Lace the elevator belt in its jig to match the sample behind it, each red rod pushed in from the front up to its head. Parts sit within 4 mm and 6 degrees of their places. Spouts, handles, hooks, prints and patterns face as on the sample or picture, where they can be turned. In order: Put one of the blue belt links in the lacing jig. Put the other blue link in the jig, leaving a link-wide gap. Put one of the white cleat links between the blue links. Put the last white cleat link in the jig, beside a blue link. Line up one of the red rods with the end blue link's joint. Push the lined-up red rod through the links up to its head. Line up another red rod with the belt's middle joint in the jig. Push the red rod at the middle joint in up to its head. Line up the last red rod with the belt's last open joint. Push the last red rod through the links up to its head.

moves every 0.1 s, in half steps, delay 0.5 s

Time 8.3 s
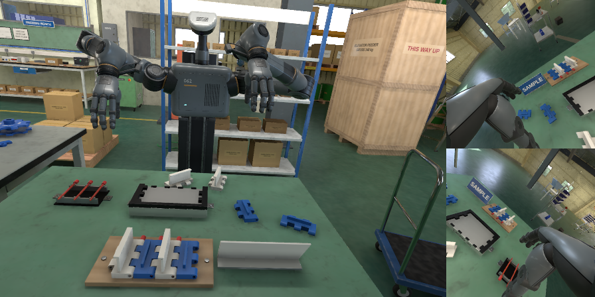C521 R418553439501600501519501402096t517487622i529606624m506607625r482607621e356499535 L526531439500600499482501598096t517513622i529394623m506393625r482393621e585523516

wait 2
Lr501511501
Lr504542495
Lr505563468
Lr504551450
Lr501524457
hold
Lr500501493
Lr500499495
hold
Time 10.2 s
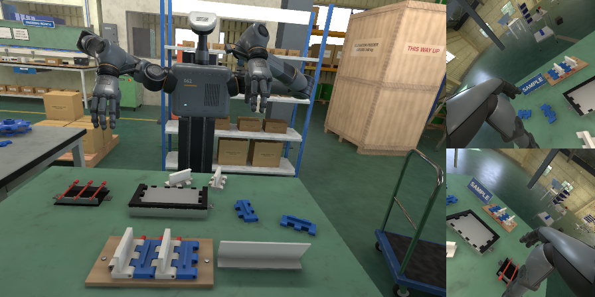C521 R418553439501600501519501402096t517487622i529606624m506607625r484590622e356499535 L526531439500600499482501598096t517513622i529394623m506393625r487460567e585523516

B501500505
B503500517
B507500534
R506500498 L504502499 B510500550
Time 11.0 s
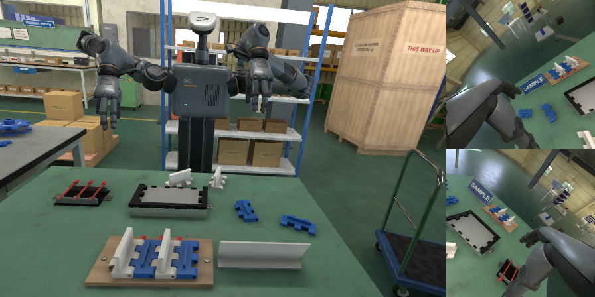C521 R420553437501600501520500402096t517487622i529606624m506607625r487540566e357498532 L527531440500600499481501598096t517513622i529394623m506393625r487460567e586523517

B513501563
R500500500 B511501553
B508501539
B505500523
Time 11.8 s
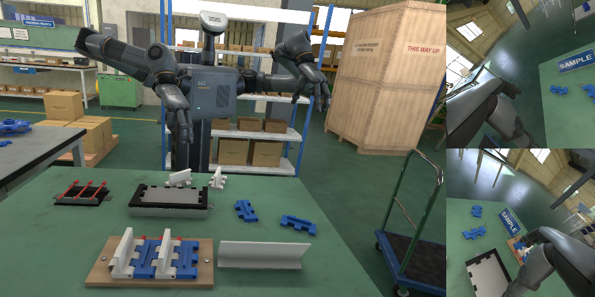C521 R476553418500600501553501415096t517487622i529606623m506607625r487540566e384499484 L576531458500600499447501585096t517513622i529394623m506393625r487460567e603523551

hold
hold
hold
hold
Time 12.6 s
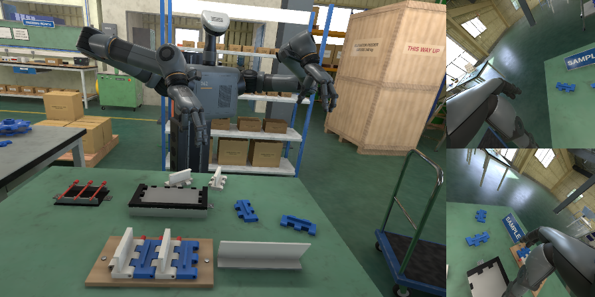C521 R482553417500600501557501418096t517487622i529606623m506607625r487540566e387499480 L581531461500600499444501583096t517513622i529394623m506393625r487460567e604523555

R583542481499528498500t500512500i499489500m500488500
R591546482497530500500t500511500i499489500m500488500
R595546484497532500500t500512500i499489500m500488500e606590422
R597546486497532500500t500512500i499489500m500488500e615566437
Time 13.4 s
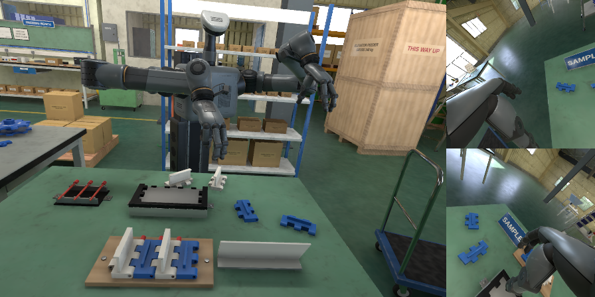C521 R501563413501600501537500407064t517506624i527586625m506587625r487540566e402524455 L580531461500600499444501583096t517513622i529394623m506393625r487460567e604523555

R591548482497532500500t500508498i500494498m500495498r500500499
R593550481497532500500t500501500i500498500m500497500r500500501
R593550481497530500500t500505499i500497499m500498499r500501500
R591552482497530500500t501513497i500494499m500495499r500501498e624506533 L501500502
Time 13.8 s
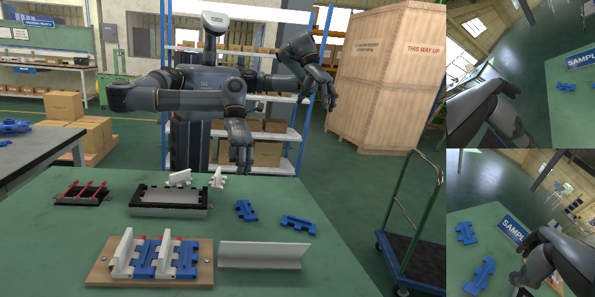C521 R522573409500600500514499401036t517519624i526572625m506572625r487540566e427537444 L581531461500600499444501583096t517513622i529394623m506393625r487460567e604523555

R587550483499528498500t500501500i500499500m500499500r500501500
R577544483499526498500t500506499i500498500m500497500r500500499
R555536487499520498500t499493502i500505501m500503501r500499502
R534526489498514497500m500503501r500499501
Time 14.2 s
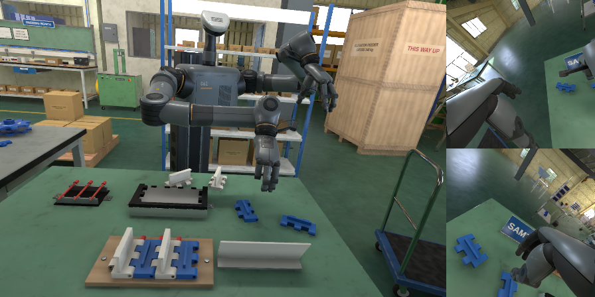C521 R542583405500600498491498400024t517526623i525566624m506567624r487540566e453544444 L580531461500600499444501583096t517513622i529394623m506393625r487460567e604523555

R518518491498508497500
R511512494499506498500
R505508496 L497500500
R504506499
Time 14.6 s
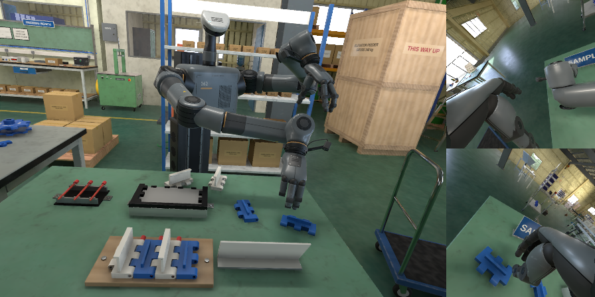C521 R561594402498600498470498405017t517531622i525564624m506565624r487541566e480545453 L581531461500600499444501583096t517513622i529394623m506393625r487460567e604523555

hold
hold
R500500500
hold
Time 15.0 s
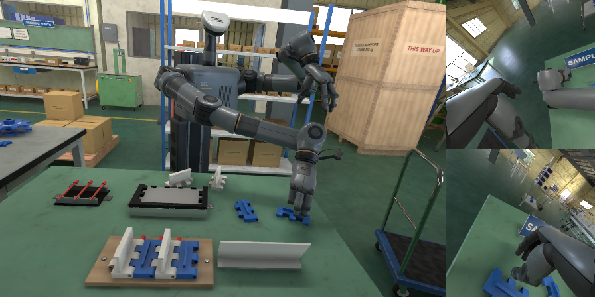C521 R566599401499600497462497407025t516526624i525567624m506567625r487540567e491545462 L580531461500600499444501583096t517513622i529394623m506393625r487460567e604523555

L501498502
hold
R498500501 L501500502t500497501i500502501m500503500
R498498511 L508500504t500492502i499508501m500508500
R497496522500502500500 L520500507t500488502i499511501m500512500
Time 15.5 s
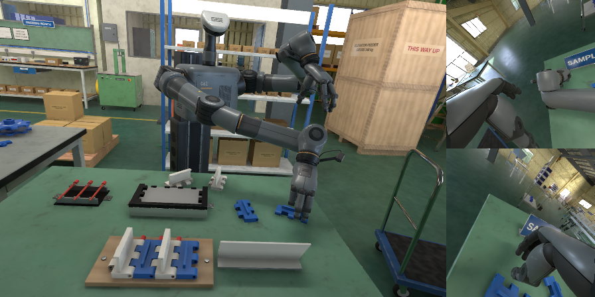C521 R567600401499600497462497407025t516526624i525567624m506567625r487540567e493545463 L580531461500600499444501583096t517513622i529394623m506393625r487460567e604524555

R495492541 L542500516t500490501i499511500m500512500
R493492555500502500500 L561500525t500489500i499511500m500512500
R494496552 L570498528t500491499i499512500m500512500
R496500538501502502500 L570498528t500490500i499512500m500512500
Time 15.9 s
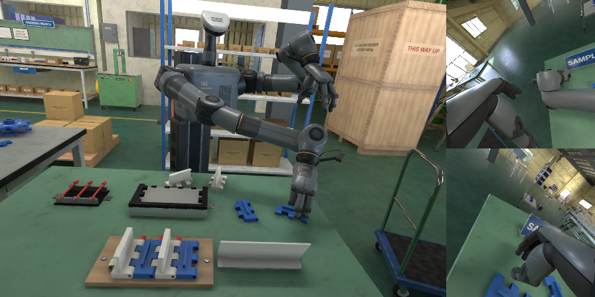C521 R567600401499600497462497407025t516526624i525567624m506567625r487540567e492545463 L581531461500600499444501583096t517512622i529395624m506395625r487460567e604524555

R497504522 L555500521t500489500i499511500m500512500
R499506516 L538500514t500489500i500505500m500505500
R498506507 L523500508t500491500i500505500m500505500
R497506502 L514500505t500499500
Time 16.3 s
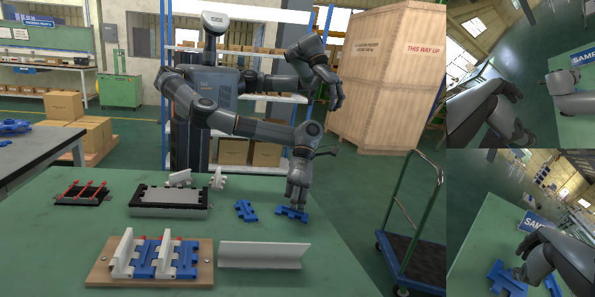C521 R566598410499600497461497408025t516526624i525567624m506567625r487540567e487547459 L591531465500600499444501583070t517497624i527411625m506410625r487460567e606524561

R497504500e500494497 L508500501t501488498i499510499m500510498r500500498
L506500501t500498500i500501500m500502500r500500499
L504500502t500490498i500505499m500505499r500500499
Lt499504501i500497501m500497501r500500501
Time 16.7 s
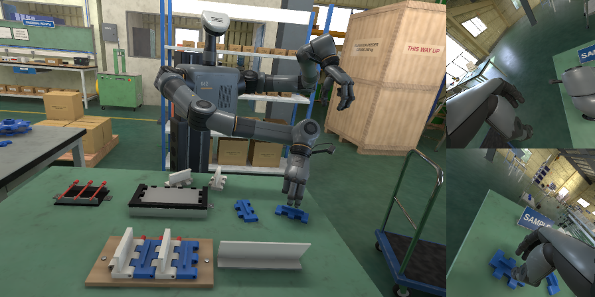C521 R565599415499600497460497408025t516526624i525567624m506567625r487540567e486549458 L602531469500600499444501583046t517484624i526422625m506422625r487460567e607525569

Li500497500
R501500502
Lt500502500i500499500
hold
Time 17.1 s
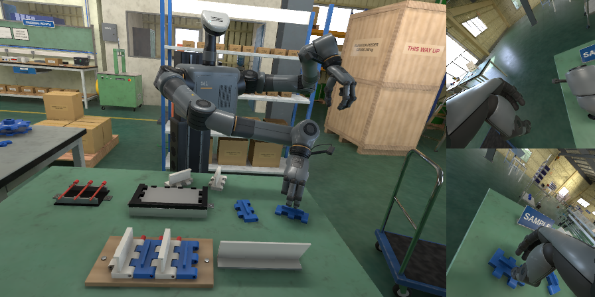C521 R565599415499600497460497408025t516526624i525567624m506567625r487540567e485548458 L604531470500600499444501583033t518477623i526428624m506428624r487460566e607524570

hold
hold
hold
hold
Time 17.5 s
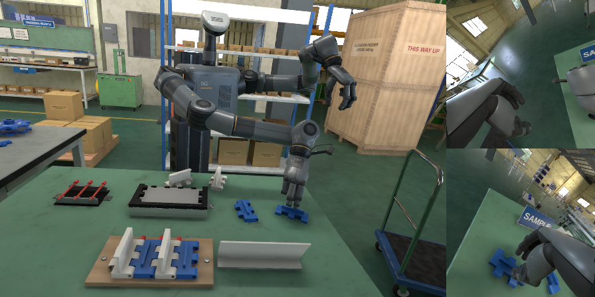C521 R565600415499600498460497408025t516526624i525567624m506567625r487540567e485548458 L604531470501600499444501583038t517480624i526426625m506426625r487460567e607524570

hold
R500506500t500506500i500496500m500495500
R500512500
R499522498t500506500i500495500m500495500
R499528498t500505500i500495500m500495500
R497524500t500505500i500495500m500495500
R497516500t500505500i500495500m500495500
R500508500t500503500i500495500m500495500
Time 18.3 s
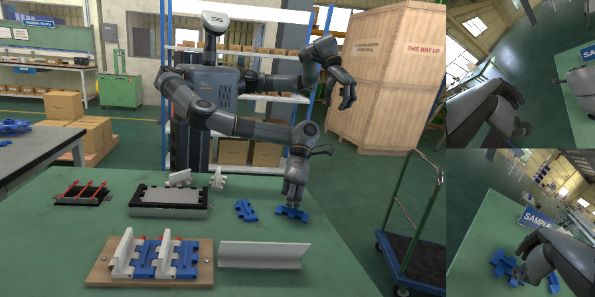C521 R565600415499600497460497408020t516529624i525566625m506565625r487540567e486549458 L604531470501600499444501583038t517480624i526426625m506426625r487460567e607524570

Rt500499500i500495500m500495500
Ri499495500m500499500
R500504500t501506498i500498499m500498498 L499500498
Rt502515495i500496498m500495497r500500498
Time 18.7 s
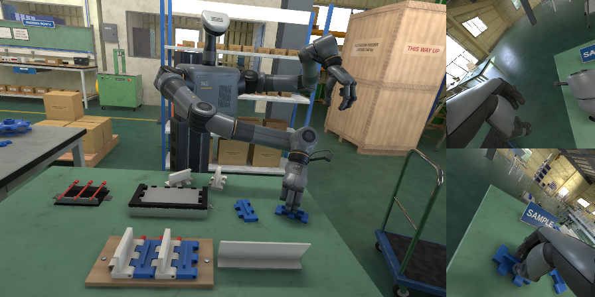C521 R565605415499600497460497408008t516535624i525560625m506559625r487540567e486551459 L604531470501600499444501583038t517480624i526426625m506426625r487460567e607524570

R501502502t503522493i500493497m500492496r500500497
R500494500t502520493i499491497m500491496r500500497
R500482500i499491496r500500497
R500462500r500500497
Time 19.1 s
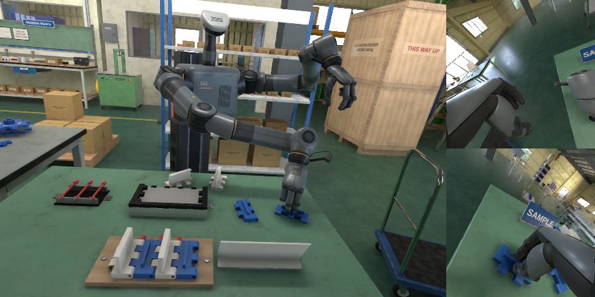C521 R565606415499600497460497408004t516535624i524555625m506556625r487540567e486551459 L604531470501600499444501583038t517480624i526426625m506426625r487460567e607524570

R500450500r500500497
R498454501i499490496r500500497 L500498503
R498470501
R501486502r500501497
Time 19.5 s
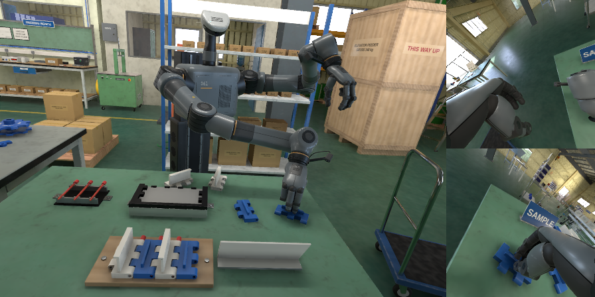C521 R565605415499600498460497408001t517539623i524556625m506556625r487540564e486551459 L604531470501600499444501583038t517480624i526426625m506426625r487460567e607524570

R500494500
hold
Rr500501499
hold
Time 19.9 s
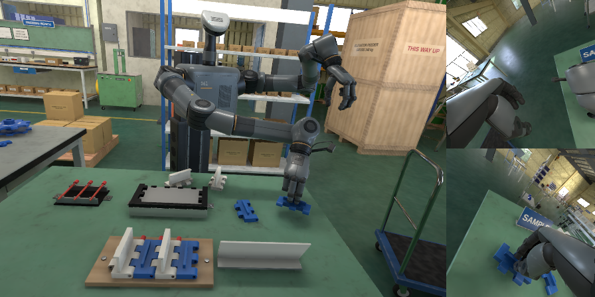C521 R565597415499600497460497408001t517539623i524556625m506556625r487540560e485548458 L604531470501600499444501583038t517480624i526426625m506426625r487460567e607524570

hold
hold
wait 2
R493498500500496500500
R484498502500490500500
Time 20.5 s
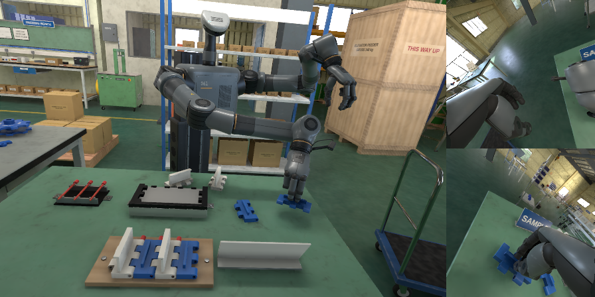C521 R565596415499600498460497408001t517539623i524556625m506556625r487542557e485548457 L604531470501600499444501583038t517480624i526426625m506426625r487460567e607524570

R470496500500482500500e447504469
R458496501500472500500e429502461 L497500500
R451496501500466500500
R447496502500464500500
R447494502500462500500
R450494502501462502500 L500498500
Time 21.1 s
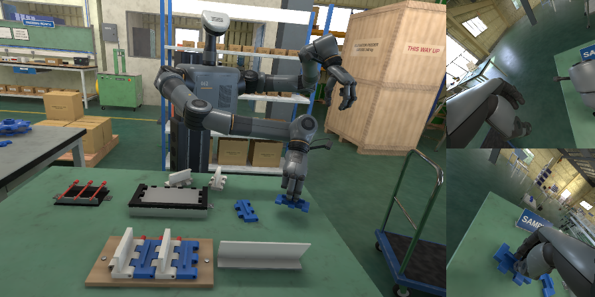C521 R563595415499600497465497406001t517539623i524556625m506556625r487542557e482548456 L604531470500600499444501583038t517480624i526426625m506426625r487460567e607524570

R451494504501462502500 L501498502
R450494502500462500500
R448494501500462500500e417482492
R450494502500462500500e418476496
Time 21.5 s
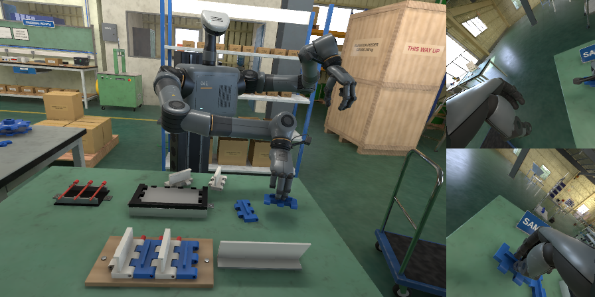C521 R552595415500600496490496401001t517539623i524556625m506556625r487542557e465549448 L603531470500600499444501583038t517480624i526426625m506426625r487460567e607524570

R450496502500462500500
R448496501500462500500
R448494501500462500500
R450494502500462500500
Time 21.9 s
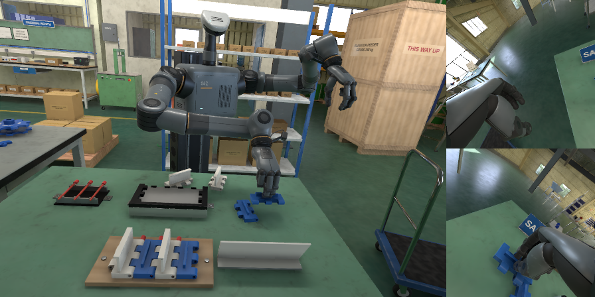C521 R541594415501600496519496402001t517539623i524556625m506556625r487542557e446548444 L604531470500600499444501583038t517480624i526426625m506426625r487460567e607524570

R450494502500462500500
R450496502500462500500
R450494502500464500500
R450496502500464500500
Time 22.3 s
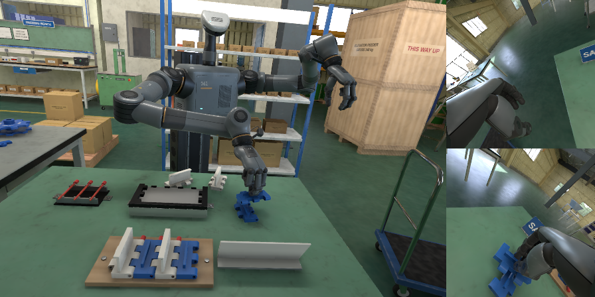C521 R530593416502600496546496411001t517539623i524556625m506556625r487542557e428544445 L604531470500600499444501583038t517480624i526426625m506426625r487460567e607524570

R450494502500462500500
R450494502500462500500
R450494502500462500500
R448498504500462500500
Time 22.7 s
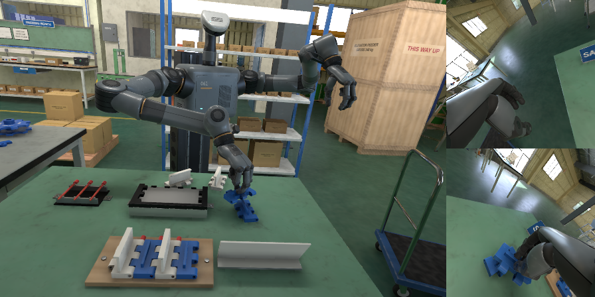C521 R520592416503600496569495428001t517539623i524556625m506556625r487542557e412537449 L604531470500600499444501583038t517480624i526426625m506426625r487460567e607524570

R450496502500462500500
R448496501500462500500
R448498501501462502500
R448500504501462502500
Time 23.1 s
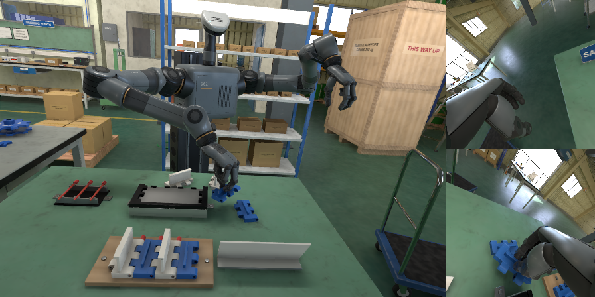C521 R509591417504600497587495450001t517539623i524556625m506556625r487542557e401527455 L604531470500600499444501583038t517480624i526426625m506426625r487460567e607524570

R451498504500464500500
R456500505500466500500
R465502503501472502500
R475504503501480502500
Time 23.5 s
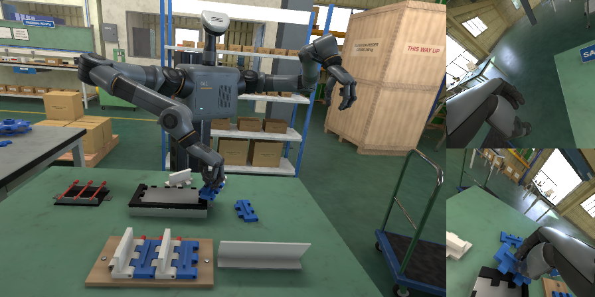C521 R498591417506600498597494476001t516539623i524556625m506556625r487542557e395518461 L604531470500600499444501583038t517480624i526426625m506426625r487460567e607524570

R487504502501488502500 L500500500
R493504500501494502500
R496504501500496500500
R498504501
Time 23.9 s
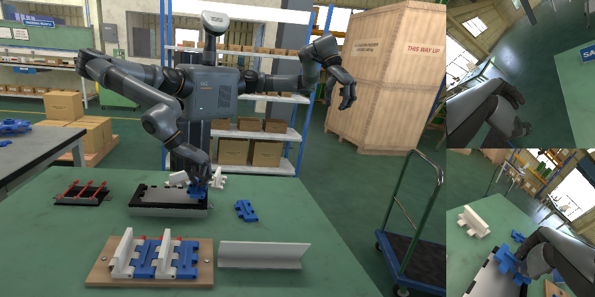C521 R488591418507600499600494502001t516539623i524556625m506556625r487542557e393515465 L604531470501600499444501583038t517480624i526426625m506426625r487460567e607524570

R501504502
hold
hold
hold
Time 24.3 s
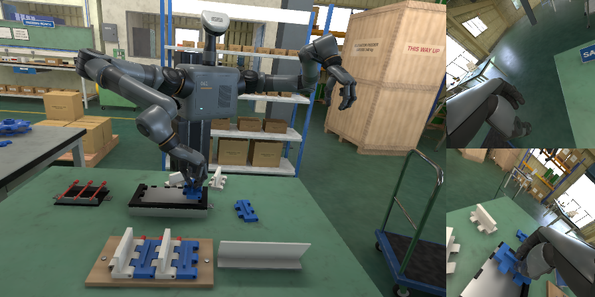C521 R485592418506600500599494510001t516539623i524556625m506556625r487542557e393515465 L604531470501600499444501583038t517480624i526426625m506426625r487460567e607524570

R500502500503500500500
R500504497504500499500
R500506497
R500504497
R500504500
